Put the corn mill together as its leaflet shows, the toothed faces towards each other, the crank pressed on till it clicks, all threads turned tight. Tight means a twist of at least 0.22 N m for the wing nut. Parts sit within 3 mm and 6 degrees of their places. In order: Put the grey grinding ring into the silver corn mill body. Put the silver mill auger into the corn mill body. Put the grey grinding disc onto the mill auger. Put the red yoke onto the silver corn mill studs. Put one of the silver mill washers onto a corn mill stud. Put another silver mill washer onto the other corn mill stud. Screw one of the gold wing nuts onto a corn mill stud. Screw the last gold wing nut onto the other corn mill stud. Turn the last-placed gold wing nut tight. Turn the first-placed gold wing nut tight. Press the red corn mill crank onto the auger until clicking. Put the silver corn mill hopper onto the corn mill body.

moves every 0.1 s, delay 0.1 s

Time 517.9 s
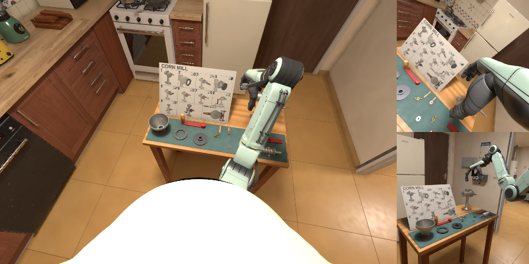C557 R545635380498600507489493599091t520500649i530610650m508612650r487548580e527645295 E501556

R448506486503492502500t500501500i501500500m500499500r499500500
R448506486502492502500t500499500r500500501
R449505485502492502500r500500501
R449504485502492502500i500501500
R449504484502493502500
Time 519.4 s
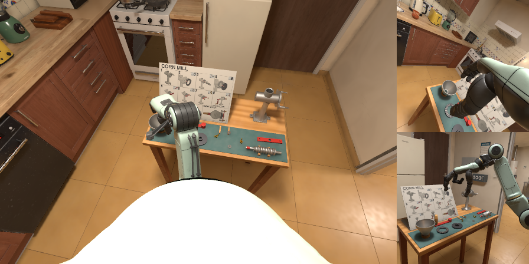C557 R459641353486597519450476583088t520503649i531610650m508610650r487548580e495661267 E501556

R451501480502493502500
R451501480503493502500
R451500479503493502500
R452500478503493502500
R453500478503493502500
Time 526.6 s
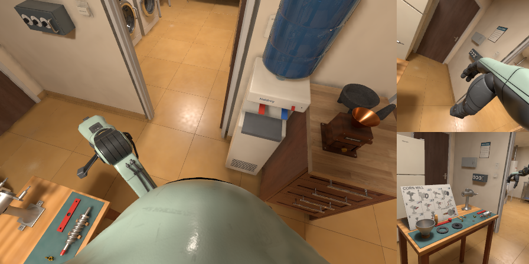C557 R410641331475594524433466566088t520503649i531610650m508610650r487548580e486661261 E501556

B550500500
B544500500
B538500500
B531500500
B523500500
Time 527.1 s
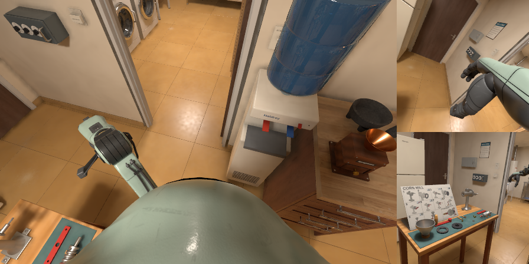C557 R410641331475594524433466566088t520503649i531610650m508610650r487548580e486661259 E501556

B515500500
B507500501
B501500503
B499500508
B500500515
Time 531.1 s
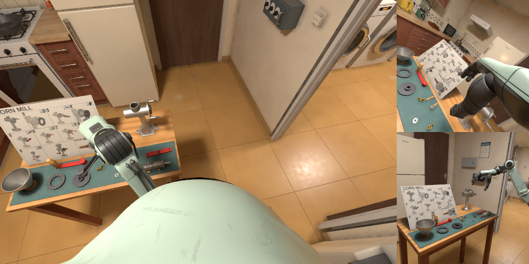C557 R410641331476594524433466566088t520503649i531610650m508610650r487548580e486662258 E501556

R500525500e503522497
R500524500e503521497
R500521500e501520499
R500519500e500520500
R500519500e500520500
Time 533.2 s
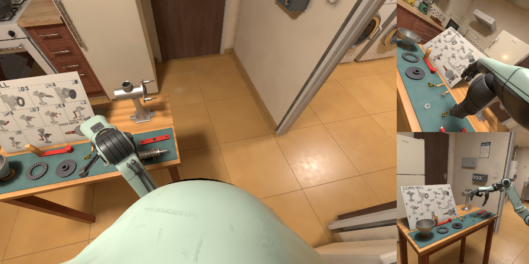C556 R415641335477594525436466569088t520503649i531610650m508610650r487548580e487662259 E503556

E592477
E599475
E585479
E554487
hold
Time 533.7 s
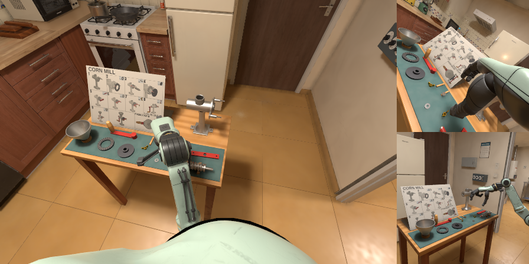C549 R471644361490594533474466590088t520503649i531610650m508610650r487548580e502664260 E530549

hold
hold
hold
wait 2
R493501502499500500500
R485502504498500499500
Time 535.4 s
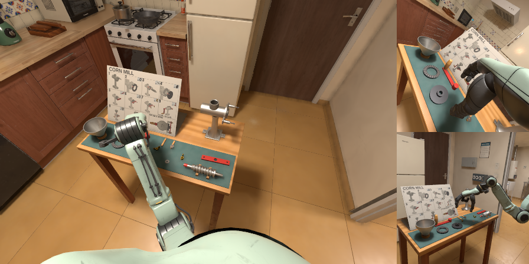C549 R429650373497599515473485595088t520503649i531610650m508610650r487548580e478652283 E531549

R454510519495499499500
R457512521495499499500
R461514523495499500500
R466516524495499500500
R474517521497500500500
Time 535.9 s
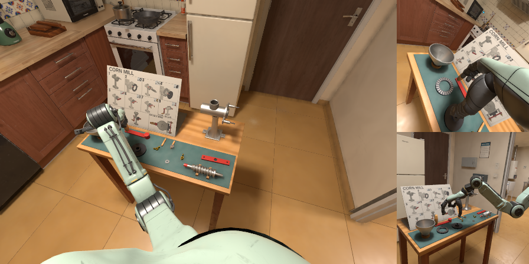C549 R406656384500600503471497596088t520503649i531610650m508610650r487548580e464638295 E531549

R482517516498500500500
R491515509
R498512503
R501507501
hold
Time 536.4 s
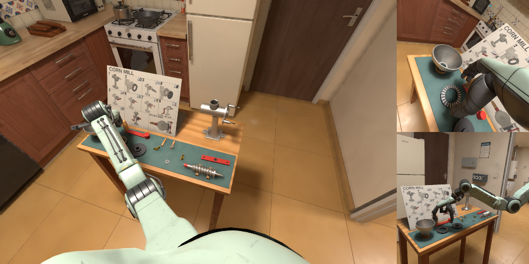C549 R398665390501600500471501596088t520503649i531610650m508610650r487548580e461634297 E531549

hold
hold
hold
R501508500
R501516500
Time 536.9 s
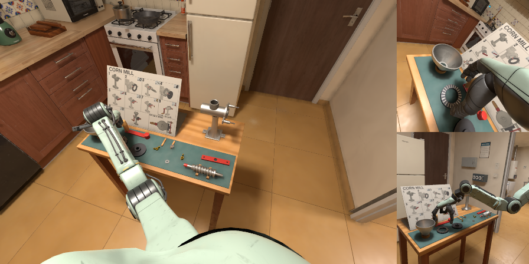C549 R399666390500600500471500596088t520503649i531610650m508610650r487548580e462635297 E531549

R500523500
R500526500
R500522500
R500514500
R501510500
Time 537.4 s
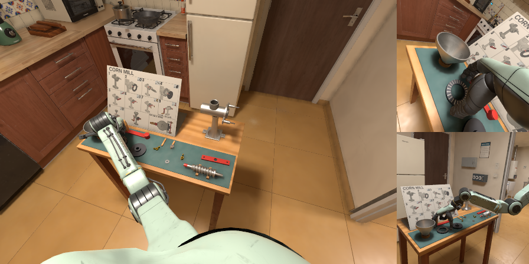C549 R399678390500600500471500596088t520503649i531610650m508610650r487548580e463637295 E531549

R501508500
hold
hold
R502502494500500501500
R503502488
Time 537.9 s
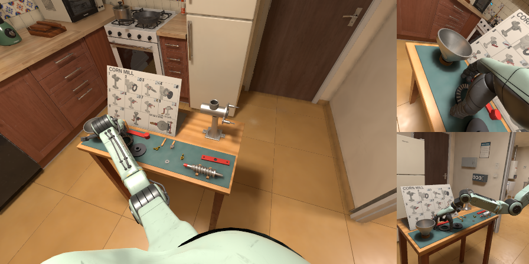C549 R399679389499600501471499596088t520504649i531610650m508611650r487548580e464639294 E531549

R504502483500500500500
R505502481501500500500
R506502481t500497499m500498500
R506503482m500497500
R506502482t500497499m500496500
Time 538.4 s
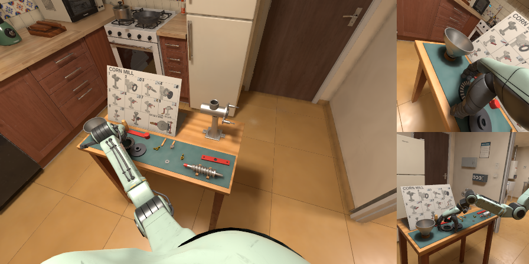C549 R402679380499600502470498596091t520502648i531610650m509615650r487548580e468645287 E531549

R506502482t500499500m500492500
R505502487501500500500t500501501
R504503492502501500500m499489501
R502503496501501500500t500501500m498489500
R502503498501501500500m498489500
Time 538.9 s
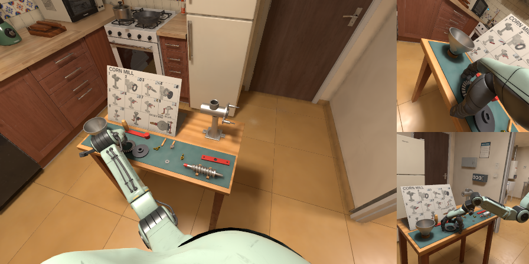C549 R403680375498600505470494595089t519503649i531610650m509612650r487548580e470650282 E531549

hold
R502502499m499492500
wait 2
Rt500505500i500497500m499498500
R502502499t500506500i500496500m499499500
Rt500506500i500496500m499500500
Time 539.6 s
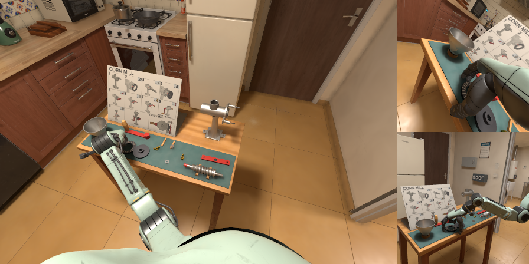C549 R403680375498600506471493595084t520506648i531607650m509610649r487548580e471650281 E531549

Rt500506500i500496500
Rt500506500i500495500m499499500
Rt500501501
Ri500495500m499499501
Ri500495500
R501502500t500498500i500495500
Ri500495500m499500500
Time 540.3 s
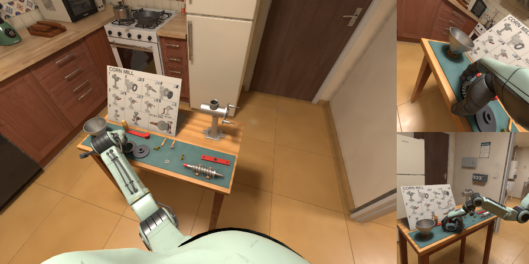C549 R403680375498600506471493595079t520507649i531599650m508613650r487548580e471650281 E531549

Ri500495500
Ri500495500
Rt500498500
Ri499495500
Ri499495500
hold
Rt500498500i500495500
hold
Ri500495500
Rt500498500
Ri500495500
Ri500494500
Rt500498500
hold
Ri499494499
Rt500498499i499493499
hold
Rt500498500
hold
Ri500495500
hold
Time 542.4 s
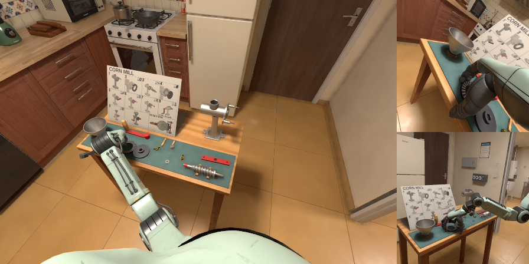C549 R403680375498600507471493596084t520500649i531593650m508613650r487548580e471650281 E531549

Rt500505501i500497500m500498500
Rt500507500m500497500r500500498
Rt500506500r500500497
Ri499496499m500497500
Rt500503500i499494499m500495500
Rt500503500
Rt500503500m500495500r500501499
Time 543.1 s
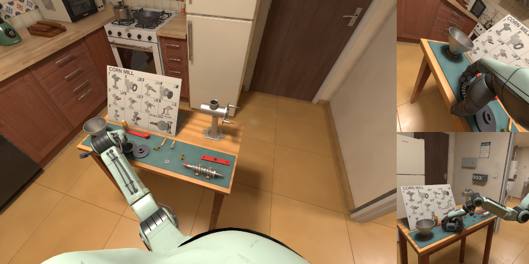C549 R403680375498600507471493596076t520506649i531591650m508612650r487548577e471650281 E531549

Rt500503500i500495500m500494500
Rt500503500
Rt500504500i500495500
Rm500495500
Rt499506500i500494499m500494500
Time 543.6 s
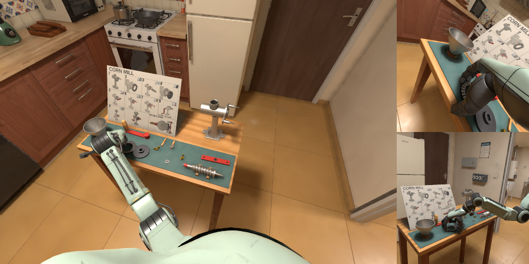C549 R403680375498600507471493596073t520507649i531590650m508610650r487549576e471650281 E531549

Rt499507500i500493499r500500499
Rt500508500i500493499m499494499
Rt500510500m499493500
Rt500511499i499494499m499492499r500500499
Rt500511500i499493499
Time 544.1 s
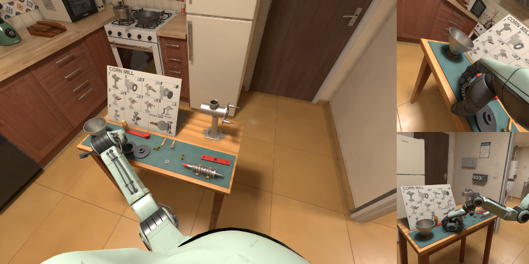C549 R403680375498600506471493596068t520509649i531586650m509607650r487549575e471650281 E531549

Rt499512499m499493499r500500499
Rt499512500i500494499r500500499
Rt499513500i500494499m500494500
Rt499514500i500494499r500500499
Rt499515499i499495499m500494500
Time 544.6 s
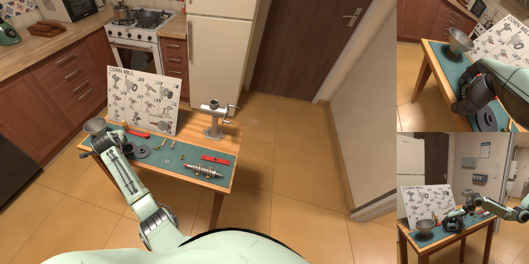C549 R403680375498600506471494596062t521511649i531581649m509602649r487549574e471650281 E531549

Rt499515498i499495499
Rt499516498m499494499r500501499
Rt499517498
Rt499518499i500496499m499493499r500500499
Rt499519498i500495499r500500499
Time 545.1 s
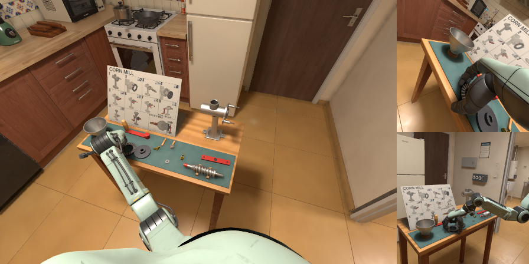C549 R403680375498600506471494596058t522513649i530579649m508600649r487550572e471650281 E531549

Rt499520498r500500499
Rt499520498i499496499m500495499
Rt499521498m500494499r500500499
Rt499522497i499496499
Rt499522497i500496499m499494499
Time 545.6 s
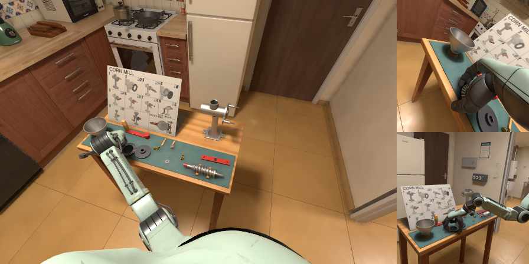C549 R403680374498600505471494596052t522515649i529575647m509598649r487550571e471650281 E531549

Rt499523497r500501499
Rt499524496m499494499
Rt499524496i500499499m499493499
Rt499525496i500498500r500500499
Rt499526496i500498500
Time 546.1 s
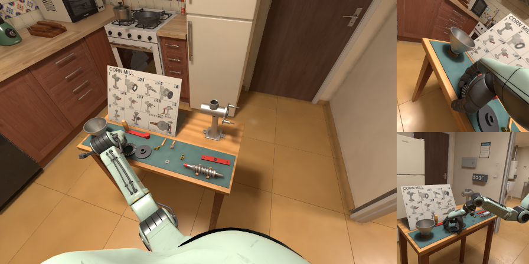C549 R403680374498600505471494596048t523516649i529571646m508596648r487551570e471650281 E531549

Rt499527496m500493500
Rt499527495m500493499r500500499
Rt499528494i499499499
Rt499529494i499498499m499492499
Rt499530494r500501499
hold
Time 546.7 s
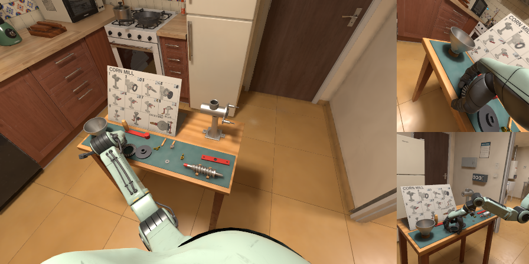C549 R403680374498600505471495596043t524518649i528568646m508594648r487552568e471650281 E531549

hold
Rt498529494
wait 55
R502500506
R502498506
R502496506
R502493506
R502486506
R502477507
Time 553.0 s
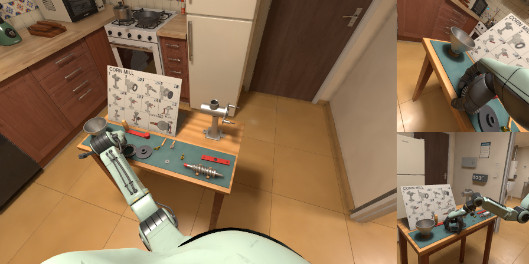C549 R404679374498600505471494596028t524532647i528568646m508589648r487552568e471650282 E531549

R505474501500501501500t500520493i499484498m500484497
R512472496498503503500i499483497m500483497
R529480494496507506500t497484506i502512504m501504503r500496512
R545491493494511509500t498487506i502512503m501510504
R552497492493512510500t498491505i501507503m501506504r500498510
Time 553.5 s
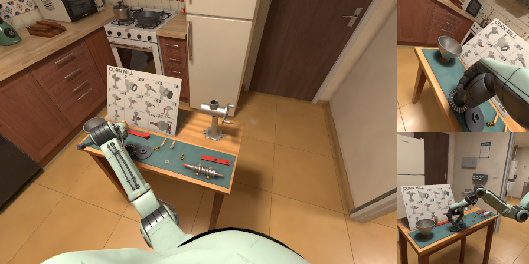C549 R413666373491600503479496598011t521544646i530567648m508580648r487549574e476652282 E531549

R554498492493512510500t499502502i500498501m500497501
R555498493493512510500t500505500i500495500m500495500
R555499494493512510500t500506500i500494500m500494500
R556499494494512510500t500505500i500494500m500495500
R557500495494512510500i500494500m500495500
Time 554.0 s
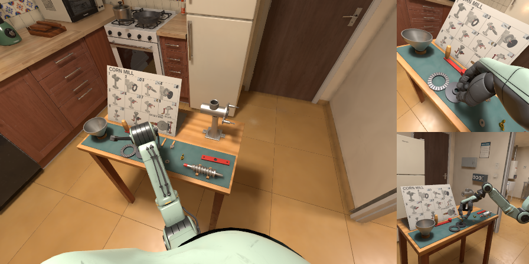C549 R442665369471596495502506600010t520543649i531567650m508578650r487548580e492659275 E531549

R556499496494511510500t500504500m500495500
R555499496494511510500t500504500m500495500
R555499497494510509500t500505500m500495500
R555500497494510509500t500503500m500495500
R555499498495510510500m500495500
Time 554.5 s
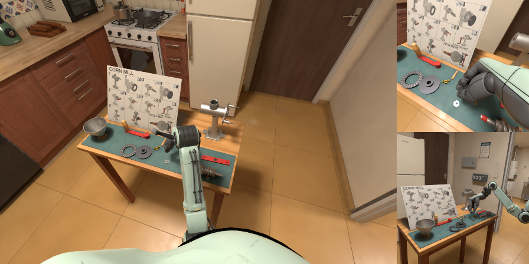C549 R472664367451587494521518596000t520549649i531562650m508571650r487548580e505662271 E531549

R554498499495510510500m500494500
R555498500495511510500m500494500
R554498501495511510500t501508497i499496498m499497498r500500499
R554497502495510510500t501515495i498493497m499495497r500500497
R554497503495510510500t502519493i498491496m499494496r500500496
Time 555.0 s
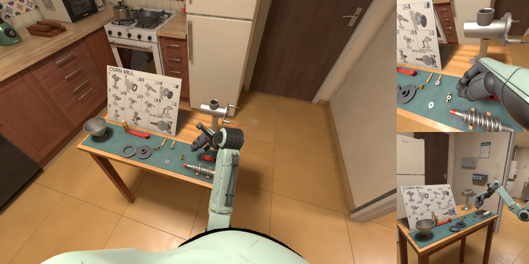C549 R502662367433574498534533588000t520551648i531562650m508564649r487548579e517661271 E531549

R554496504495511511500r500500496
R553495505495511511500t501508497i499495498m500498499r500500496
R551494507495512511500t501501499i499498499m500501500r500500497
R548493508495512512500t500501499r500500497
R545492510495512512500i500498499r500501497
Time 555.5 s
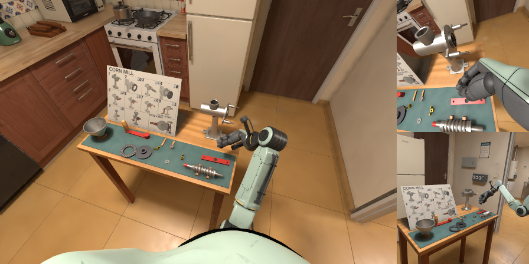C549 R531658370419558508543550576000t519552648i531562650m508564649r487548573e531656276 E531549

R541491512495512512500i500498500r500502498
R534489514496512512500r500501500
R528487517496512512500r500500501
R521485519496512512500i499498499r500500502
R513483521496513512500t501503500i499498499
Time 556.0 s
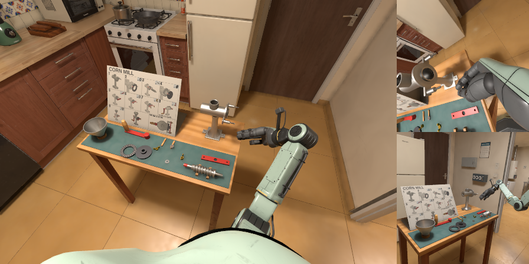C549 R550651379410537523543567560000t519552648i532562650m508565649r487550572e542649283 E531549

R504481524497513511500i499498499
R497480525497512511500
R491482523498510509500
R488486519499507507500
R488492511499504504500
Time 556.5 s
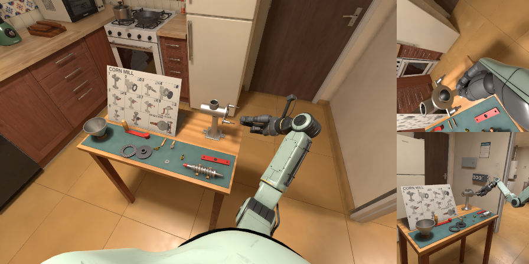C549 R550641392411521540540579547000t519552649i531563650m508565649r487550573e543645289 E531549

R490498505
R494500502
hold
R500500500
hold
hold
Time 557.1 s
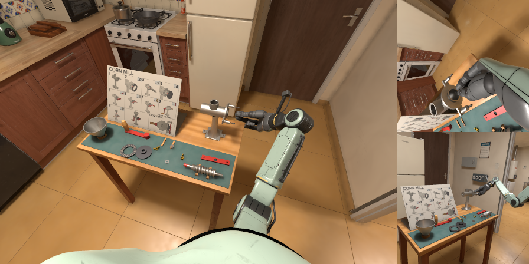C549 R546639395411519542539580546000t519552649i531563650m508565649r487550573e541646290 E531549

R496495497501499498500t500498500i500502500m501503501
R493489494503498495500t500479502i501515502m501520503r500499503
R487481491505497492500t501464502i503535502m501535502r500499506
R481474487506496489500t501461501i500541500m500537500r500499506
R474474485507495486500t500469498m499526498
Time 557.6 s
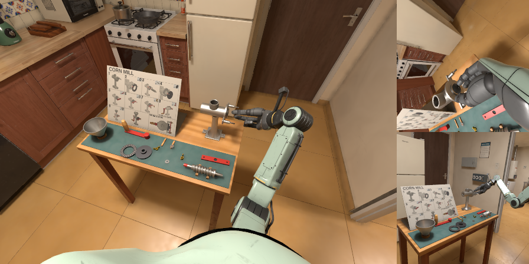C549 R541632391413527540546571553056t520520651i533594652m509597652r487549578e539647289 E531549

R469478485507494484500i497515498
R462485486506494484500
R457491487505494484500
R452498488503493483500i500501499
R449503490502493483500
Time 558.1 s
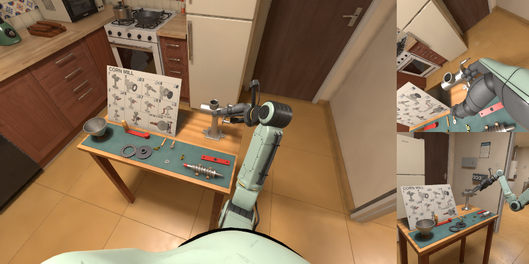C549 R519625383421550535560547565087t519503649i530609650m508610650r487549580e527651288 E531549

R447508492502494484500
R446511493501495485500
R447514494500495485500
R448515495500494485500
R448517496499494486500
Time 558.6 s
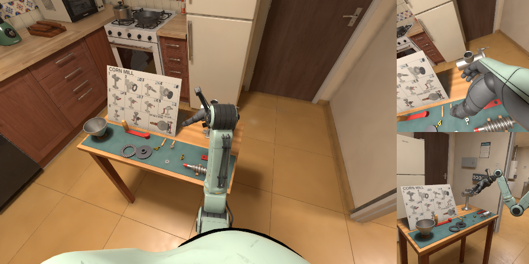C549 R491633378437572529564527572088t519503649i531610650m508610650r487549580e508655286 E531549

R448518496498495487500
R448519497498495487500
R448519498498495486500
R448519499497495486500
R448519499497495487500
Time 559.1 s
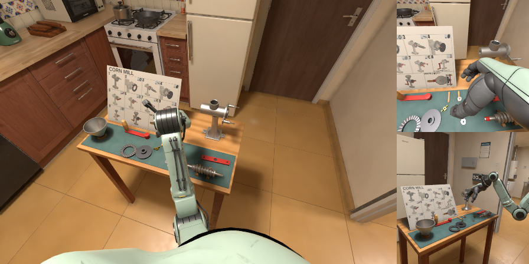C549 R462644377456588520562513577088t519503649i531610650m508610650r487549580e491655283 E531549

R447519499497494487500
R447519500496494486500
R447517501495494486500
R447516501495493486500
R449515501495493486500
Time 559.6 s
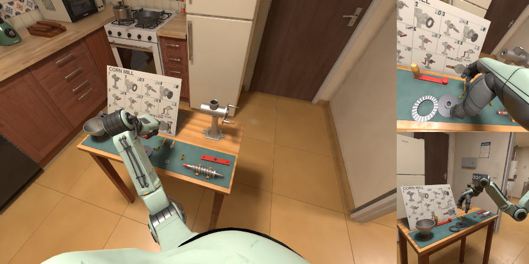C549 R433655376481598509555504584088t519503649i531610650m508610650r487549580e472648286 E531549

R451513501495493487500
R458512501496494489500
R467513501497495491500
R481513501498497495500
R494512500
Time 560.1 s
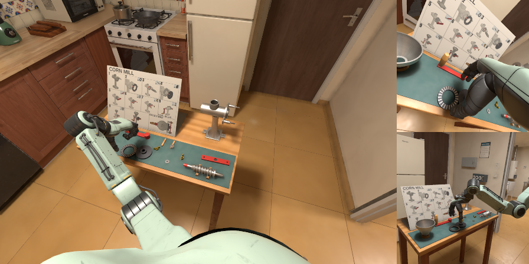C549 R414663376501600500547500588088t519503649i531610650m508610650r487549580e458638290 E531549

R501507500
hold
hold
hold
hold
